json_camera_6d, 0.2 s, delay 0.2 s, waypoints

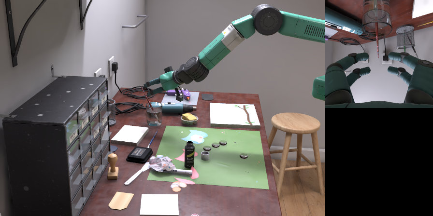R -39 -80 1779, -66 25 71, -67 25 -70, 40, tips 18 -28 131, 18 28 131, -18 28 131, -18 -28 131. Camera 695, 0 -94 -35
{"arm": {"position": [-0.039, -0.080, 1.779], "rotation": [0.355, 0.935, -0.002, -0.666, 0.252, -0.702], "gripper": 0.040, "thumb": [0.018, -0.028, 0.131], "index": [0.018, 0.028, 0.131], "middle": [-0.018, 0.028, 0.131], "ring": [-0.018, -0.028, 0.131]}}

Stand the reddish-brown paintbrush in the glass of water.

{"arm": {"position": [-0.018, -0.095, 1.754], "rotation": [0.357, 0.934, -0.005, -0.668, 0.252, -0.700], "gripper": 0.041, "thumb": [0.018, -0.028, 0.131], "index": [0.018, 0.028, 0.131], "middle": [-0.018, 0.028, 0.131], "ring": [-0.018, -0.028, 0.130]}}
